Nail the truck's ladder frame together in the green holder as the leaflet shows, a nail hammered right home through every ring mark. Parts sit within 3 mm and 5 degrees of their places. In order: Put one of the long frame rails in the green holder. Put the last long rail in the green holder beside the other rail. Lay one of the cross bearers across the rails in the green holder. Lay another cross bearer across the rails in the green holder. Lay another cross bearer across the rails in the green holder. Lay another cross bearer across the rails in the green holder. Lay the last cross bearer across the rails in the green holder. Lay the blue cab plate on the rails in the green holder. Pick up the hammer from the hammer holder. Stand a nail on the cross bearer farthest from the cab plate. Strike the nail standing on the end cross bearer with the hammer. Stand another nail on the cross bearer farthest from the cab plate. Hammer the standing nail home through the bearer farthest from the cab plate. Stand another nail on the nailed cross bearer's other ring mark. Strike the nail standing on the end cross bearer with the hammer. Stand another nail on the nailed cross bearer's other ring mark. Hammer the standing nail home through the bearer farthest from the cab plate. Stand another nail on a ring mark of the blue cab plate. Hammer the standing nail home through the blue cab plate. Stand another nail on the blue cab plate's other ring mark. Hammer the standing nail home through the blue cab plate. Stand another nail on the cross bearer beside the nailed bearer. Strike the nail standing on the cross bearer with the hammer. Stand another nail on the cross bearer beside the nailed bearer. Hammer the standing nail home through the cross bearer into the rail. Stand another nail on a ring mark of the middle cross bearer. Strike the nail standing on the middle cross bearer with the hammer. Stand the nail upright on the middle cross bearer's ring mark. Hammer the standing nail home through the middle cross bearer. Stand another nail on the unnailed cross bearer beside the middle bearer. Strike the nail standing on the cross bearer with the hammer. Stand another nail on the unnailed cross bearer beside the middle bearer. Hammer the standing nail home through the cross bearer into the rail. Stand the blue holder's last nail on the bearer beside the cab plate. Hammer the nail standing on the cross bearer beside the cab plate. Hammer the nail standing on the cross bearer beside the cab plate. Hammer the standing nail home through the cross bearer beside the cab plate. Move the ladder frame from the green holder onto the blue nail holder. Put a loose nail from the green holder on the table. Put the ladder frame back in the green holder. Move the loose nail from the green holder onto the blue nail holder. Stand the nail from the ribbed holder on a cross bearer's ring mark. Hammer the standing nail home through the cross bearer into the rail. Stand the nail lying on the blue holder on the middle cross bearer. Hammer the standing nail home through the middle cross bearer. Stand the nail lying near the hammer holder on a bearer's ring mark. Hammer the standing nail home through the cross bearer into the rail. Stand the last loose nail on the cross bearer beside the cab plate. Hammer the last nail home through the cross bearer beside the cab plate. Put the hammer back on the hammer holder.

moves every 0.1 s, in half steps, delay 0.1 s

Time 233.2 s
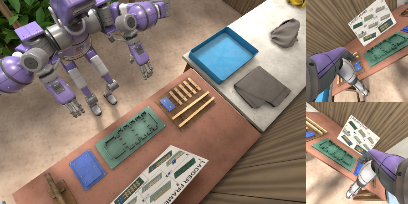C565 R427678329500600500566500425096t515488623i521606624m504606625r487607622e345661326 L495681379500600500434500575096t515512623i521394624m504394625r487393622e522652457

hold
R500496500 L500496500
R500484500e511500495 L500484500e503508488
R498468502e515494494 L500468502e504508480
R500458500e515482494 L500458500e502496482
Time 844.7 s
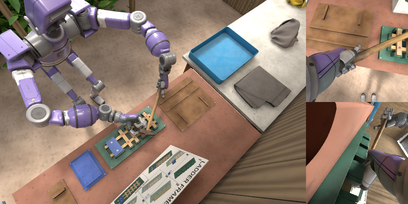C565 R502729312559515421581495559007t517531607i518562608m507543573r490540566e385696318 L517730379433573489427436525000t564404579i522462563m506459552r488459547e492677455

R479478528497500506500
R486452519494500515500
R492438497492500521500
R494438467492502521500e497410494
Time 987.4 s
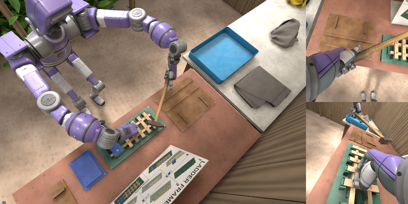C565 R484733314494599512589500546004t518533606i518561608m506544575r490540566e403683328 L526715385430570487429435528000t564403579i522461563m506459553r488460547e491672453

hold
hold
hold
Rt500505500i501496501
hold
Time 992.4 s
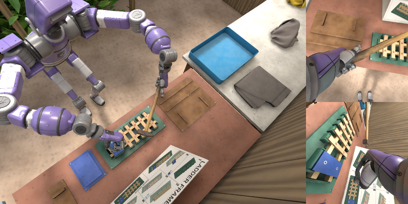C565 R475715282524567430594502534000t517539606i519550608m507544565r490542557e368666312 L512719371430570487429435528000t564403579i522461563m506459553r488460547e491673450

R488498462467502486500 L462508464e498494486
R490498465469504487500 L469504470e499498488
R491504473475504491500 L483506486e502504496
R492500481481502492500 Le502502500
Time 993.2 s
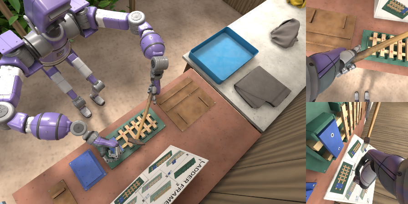C565 R472714271529541413595500531000t518540606i520551607m507545565r490542557e363675310 L504721364430570487429435528000t565403579i522461563m506459553r488460547e490672447

R502502504498500500500 L502500500e504510500
R506504521494494497500 L512506497e503514494
R511510543489486493500 L523514496e501514488
R515514562483478488500 L516512498e503510492
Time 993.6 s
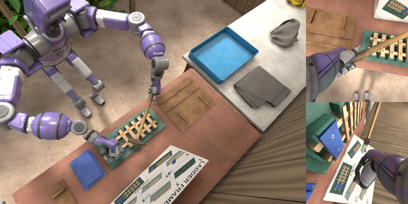C565 R473715274532538413594499534000t518540606i520551607m507545565r490543557e362678310 L506722364430570487429435528000t565403579i522461563m506459553r488460547e490674446

R522518577481472486500 Le500504498
R522518579479472486500
R524518575481474486500
R530528558485480490500 L502498500
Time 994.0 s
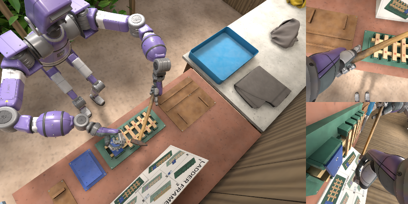C565 R478718291552522417585496552000t518540606i520551607m507545565r490543557e361690310 L507723364430570487429435528000t565403579i522461563m506459553r488460547e490674445

R536532534490488495500
R534534518496494498500
R523530507
R512518501
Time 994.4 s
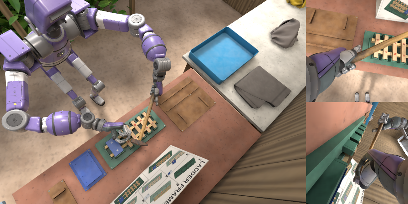C565 R485724298559515420581496559000t518540606i520551607m507545565r490543557e366698312 L507723364430570487429435528000t565403579i522461563m506459553r488460547e490674445

hold
hold
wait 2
R500506500
R500510500t501501500
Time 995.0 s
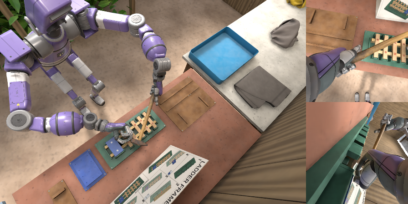C565 R486726298559515420581496559000t518540606i520551607m507545565r490543557e367699312 L507723364430570487429435528000t565403579i522461563m506459553r488460547e490674445

R500510500
R500512502i500497498m500500501r500500501
R500516502500500500500
R500514500r500499501
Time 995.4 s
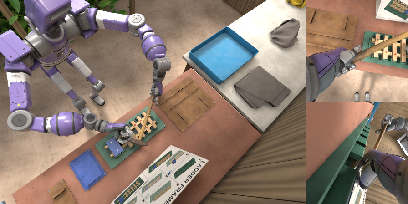C565 R486728298559515420581496559000t518539606i519551607m507545565r490543558e367701313 L507723364430570487429435528000t565403579i522461563m506459553r488460547e490674445

R500510500m500499501
hold
hold
R500500500
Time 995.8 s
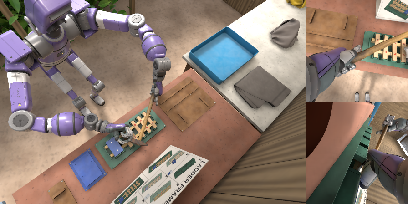C565 R486729298559515420581496559000t518539606i519551607m507544566r490542559e367701313 L507723364430570487429435528000t565403579i522461563m506459553r488460547e490674445

Re502494496
hold
hold
hold
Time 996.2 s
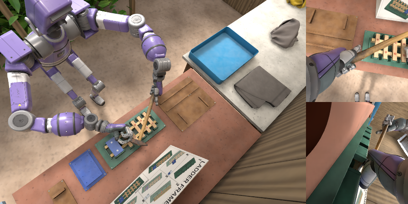C565 R486729298559515420581496559000t518539606i519551607m507544566r490542559e367701313 L507723364430570487429435528000t565403579i522461563m506459553r488460547e490674445

Rt500501500m500500501r500500501 L486510502
L473522507
L473522509
L477516506
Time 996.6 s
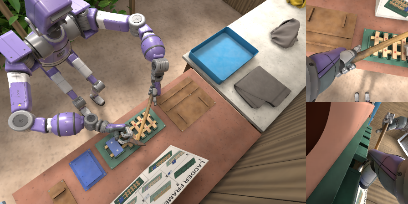C565 R486729298559515420581496559000t518539606i519551607m507544567r490542559e367701313 L503726365430570487429435528000t565403578i522461563m506459553r488460547e491676449

L490514503
L498512500498500500500
L500506500500500498500
L500502500500500496500
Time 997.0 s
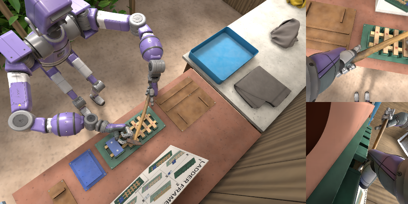C565 R486729298559515420581496559000t518539606i519551607m507544567r490542560e367701313 L501729365431571488429435527000t565403578i522461563m506459553r488460547e491677449

L500500500
hold
L500500500498500500500
hold
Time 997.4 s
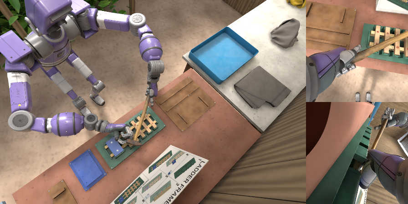C565 R486729298559515420581496559000t518539606i519551607m507544567r490542560e367701313 L501730365432572488428436526000t565404578i522462563m506459552r488460547e491676449

hold
Ri500499499
Rt500499500i500499500
Ri500501500
Rt500498500i500502500
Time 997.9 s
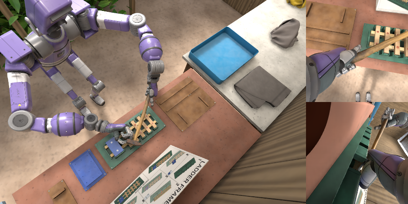C565 R486729298559515420581496559000t518539606i519551608m507544567r490542560e367701313 L501730365432572488428436526000t565404578i522462563m506459552r488460547e491676449

Rt500497500i500503500
Rt500494500i499508500m500500502r500499502
Rt500492501i499510500m500499503r500499504
Rt500495500i499508500m499500505r500499505
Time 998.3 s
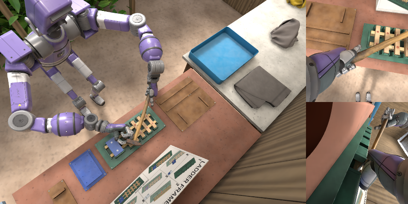C565 R486729298559515420581496559000t518535606i519557607m507544568r490541561e367701313 L501730365432572489428436526000t565404578i522462563m506459552r488460547e491676449

Rt500498500m499500505
Rr500500502
R493498509r500500501
R481496524r500500501
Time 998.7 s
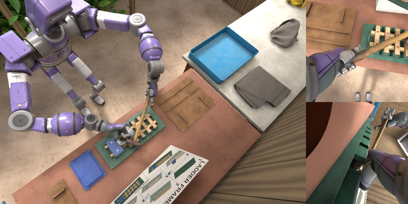C565 R486729298559515420581496559006t518531606i518563608m506543573r490540565e367701313 L501730365432572489428436526000t565404578i522462563m506459552r488460547e491676449

R479478528497500506500
R486452521494500515500
R492436499492500519500m500500501
R494440467492500521500
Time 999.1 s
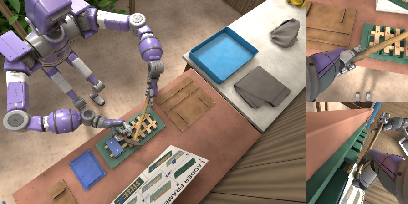C565 R483722303558516420581504559006t518531606i518563608m506543574r490540566e365690310 L501730365432572489428436526000t565404578i522462563m506459552r488460547e491676449

R495458439496500516500
R493478419e494464497
R492498425
R494508447
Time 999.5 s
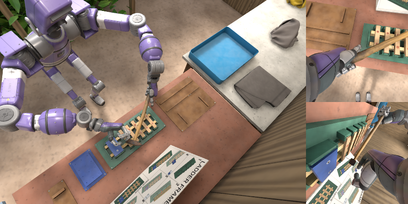C565 R481715289556519419580512558006t518531606i518563608m506543574r490540566e363681309 L501730365432572489428436526000t565404578i522462563m506459552r488460547e491676449

R498510468
hold
hold
hold
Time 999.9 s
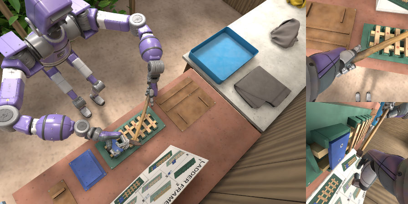C565 R481716283556519419580512559006t518531606i518563608m506543574r490540566e363683309 L501730365432572489428436526000t565404578i522462563m506459552r488460547e491676449

R498500500
hold
hold
L500498498
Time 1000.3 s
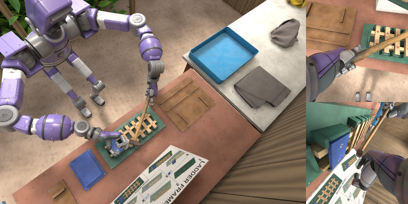C565 R481716283556519419580512559006t518531606i518563608m506543574r490540566e363683309 L501730365432572489428436526000t565404578i522462563m506459552r488460547e491676449

hold
hold
hold
R500504502
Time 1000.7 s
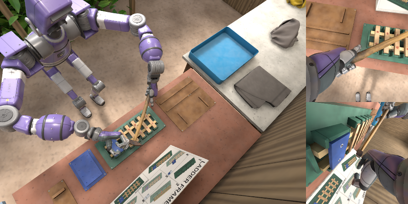C565 R481716283556519419580512559006t518531606i518563608m506543574r490540566e363683309 L501729365432572489428436526000t565404578i522462563m506459552r488460547e491676449

R500506504 L500500500
R498508504500500502500
R498508500
R498510498
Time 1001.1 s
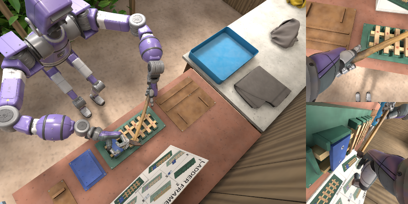C565 R480717284556519419580513559006t518531606i518563608m506543574r490540566e363683309 L501730365432572489428436526000t565404578i522462563m506459552r488460547e491676449

R500512498
R500514498
R498516498
R498520498
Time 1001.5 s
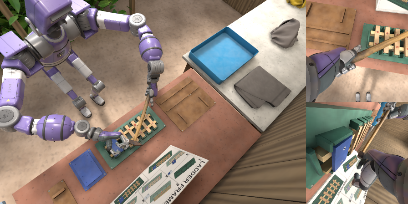C565 R481718283556520420580511559006t518531606i518563608m506543574r490540566e363685309 L501729365432572489428436526000t565404578i522462563m506459552r488460547e491676449

R498524498
R498526498i500499500
R498528496
R498528496
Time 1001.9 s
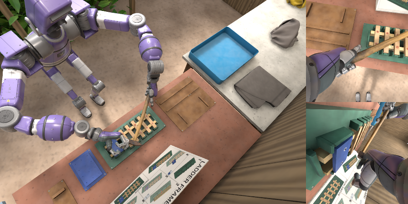C565 R480719283556520420580510559007t518531606i518563608m506543574r490540566e363686309 L501729365432572489428436526000t565404578i522462563m506459552r488460547e491676449

hold
Ri500498500
hold
R498528496491502505500
hold
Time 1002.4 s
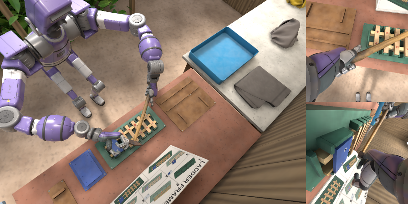C565 R480719283556520420580509559007t518531606i518563608m506543574r490540566e363686310 L501729365432572489428436526000t565404578i522462563m506459552r488460547e491676449

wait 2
R498530496
R498534496
R498536496i501497499
R498538496
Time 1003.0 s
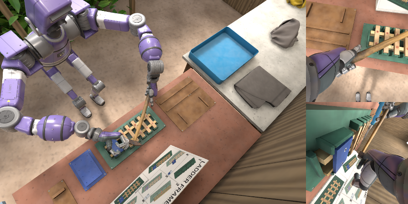C565 R480719283556520420581508559007t518531606i518563608m506543574r490540566e363687310 L501729365432572489428436526000t565404578i522462563m506459552r488460547e491676449

R499540494
R499538494
R496538496
R496540496
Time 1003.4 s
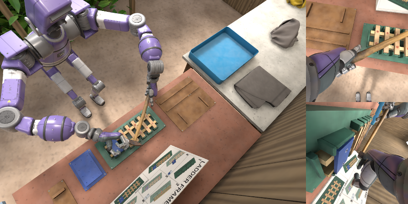C565 R481720283556520420581508559006t518531606i518563608m506543574r490540566e363688310 L501729365432572489428436526000t565403578i522461563m506459552r488460547e491676449

R497540494
R497540494
R497540494
hold
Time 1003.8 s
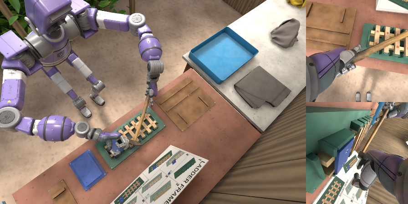C565 R480720283556521420581507559006t518531606i518563608m506543574r490540566e363688310 L501729365432572489428436526000t565403578i522461563m506459552r488460547e491676449

hold
hold
R510456503
R523370513e521370506
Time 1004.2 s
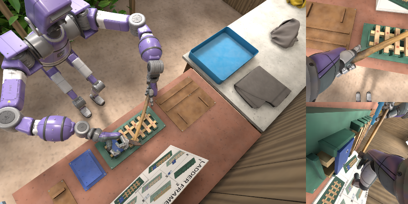C565 R480720284556522420581508559006t518531606i518562608m506543574r490540566e363684310 L501729365432572489428436526000t565403578i522461563m506459552r488460547e491676449

R530302519i499500500e526336521
R514358518i500502500e515380524
R503444506t500501500i500499500
R493510487506506501500t500505500i501495500
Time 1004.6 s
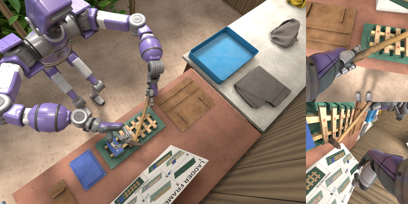C565 R485690287556519419580513558006t518531606i518562607m506543574r490540566e366661313 L501730365432572489428436526000t565403578i522461563m506459552r488460547e491676449

R483536476512514499500i500496500
R471552467516522500500t500504500i500495500
R464564460520526500500t500502500i500495500
R463568456520528498500
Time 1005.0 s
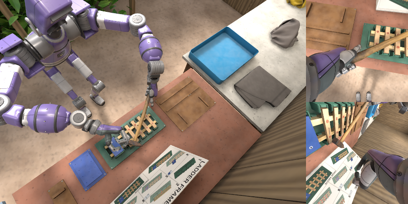C565 R480699281545527415587507549000t518536606i518557608m506543574r490540566e364667311 L501730365432572489428436526000t565403578i522461563m506459552r488460547e491676449

R465568456520526498500t500502500i501495500
R472554463516522500500t500502500
R479540474512516499500t500503500
R487522487508510501500t500504500
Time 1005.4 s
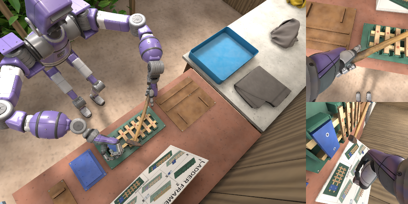C565 R473712272530539413594501533000t518538607i519552608m506543574r490540566e363673310 L501730365432572489428436526000t565403578i522461563m506459552r488460547e491676449

Rt500504500
R500500500500500500500t500501499i500498499
Rt500502498i500496498m500500498r500500498
Rm500500497r500500497
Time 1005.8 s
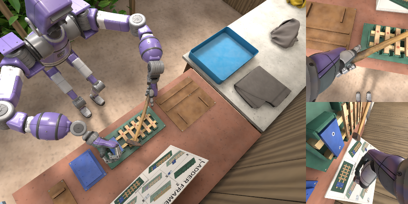C565 R471714271528541413595501531000t517540607i519552608m506543574r490540566e363674310 L501730365432572489428436526000t565403578i522461563m506459552r488460547e491676449

L500496500
R502498504502506496500t500501499i500500499r500500499e506500501 L502480502
R503500508507514491500t500497500i499505500m500500501r500500502 L506462505
R505500513510522485500t500494501i499509500m500500502r500500503 L522458517e501478510
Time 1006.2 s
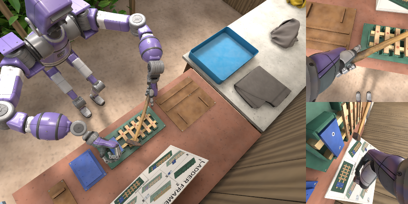C565 R472714271526541413596498528000t517539606i519551608m506543572r490540563e364674310 L501727365432572489428436526000t565403578i522461563m506459552r488460547e491675449

R504502515512526483500t500494501i499508500m500500502 L543468533494500501500
R506502517512528483500t500496500m500500502 L561482547492500503500
R506504517514528481500 L572498558
R506500515514530481500 L576504561494500503500
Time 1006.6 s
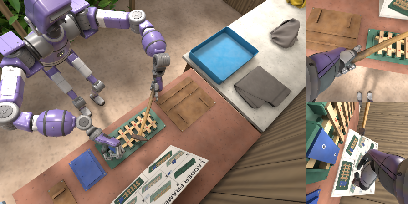C565 R472715274515547413598485508003t517534607i518560608m506543574r490540566e369678311 L511722373431572488428436527000t565403578i522461563m506459552r488460547e491674453

R505500513514530481500 L570504556494500503500
R504500515512530481500 L556502544
R504502515512528481500e535506510 L539502530494500499500
R504500515514528481500 L522500517
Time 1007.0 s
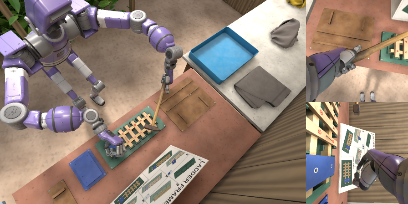C565 R473715277503555417594471484003t517533606i518560608m506543574r490540566e375681312 L525723384430570487429435527000t565403578i522461563m506459552r488460547e492676454

R504500515514530481500
R504502515514530481500
R504502515514530483500
R504500515512530483500
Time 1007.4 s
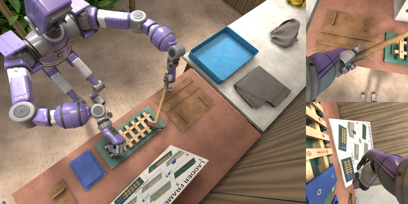C565 R473716281494564424584462461003t517533606i518560608m506543574r490540566e383683315 L527723385430571487429435528000t565403578i522461563m506459552r488460547e492676454

R503500512512528481500
R503500512512528481500
R504502515514528481500
R504502515514528483500e536502518
